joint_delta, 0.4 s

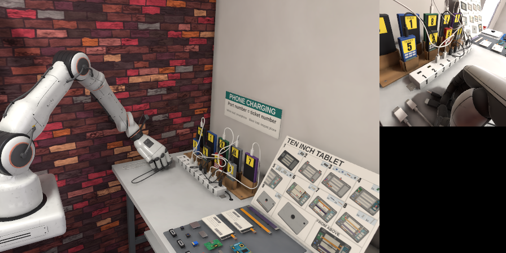R joints -38 47 93 134 -54 -5, 679 298 -2, 37 21 -91, 38 -92 -5, 0, tips 25 57 155, 27 77 157, 9 62 105, -14 57 94, -30 55 85. Torso joints 568. Base. Camera 134 -944 662, 46 83 -32, 88 -48 3

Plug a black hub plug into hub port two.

R500500500500502500500t501505497i501495497m500499495r500500496l501500496 B500500500
